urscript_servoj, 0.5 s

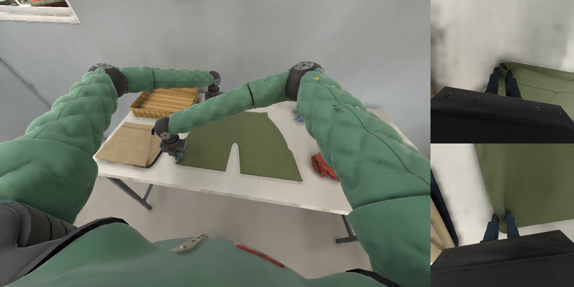R joints 89 -3 -110 104 84 -73 103, 509 267 814, 0 -5 -100, 9 -99 5, 16. L joints 85 30 -103 75 92 -72 45, 929 157 815, 0 -6 -100, 0 -100 6, 14. Torso joints 667. Base. Head 10 50. Camera 141 17 1421, 63 11 -77, 17 -98 0
servoj([1.5603, -0.0470, -1.9268, 1.8202, 1.4703, -1.2806, 1.7947]) # right
rq_move(219) # right
servoj([1.4894, 0.5239, -1.7979, 1.3074, 1.6037, -1.2483, 0.7789]) # left
rq_move(221) # left
set_torso([0.667])
set_base([0.000, 0.000, 0.0000])
set_head([0.1744, 0.8717])

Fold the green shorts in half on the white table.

servoj([1.5751, -0.0338, -1.9354, 1.8370, 1.4777, -1.2706, 1.7953]) # right
rq_move(254) # right
servoj([1.4933, 0.5101, -1.8017, 1.3032, 1.6036, -1.2565, 0.7969]) # left
rq_move(239) # left
set_torso([0.662])
set_base([0.000, 0.000, -0.0002])
